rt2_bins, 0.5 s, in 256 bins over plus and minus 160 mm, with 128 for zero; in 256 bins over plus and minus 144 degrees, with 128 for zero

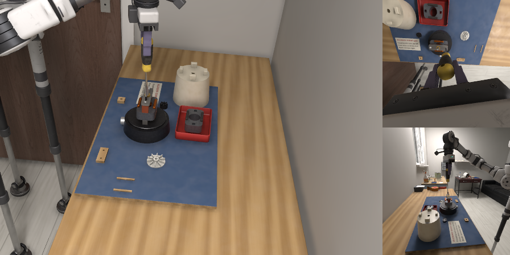R 666 -19 320, 0 0 -100, 58 -82 0, 32. Base. Camera 1122 -900 827, -26 75 -61, 92 38 8

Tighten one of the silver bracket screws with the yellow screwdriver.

0 128 129 124 128 128 85 203 128 128 128
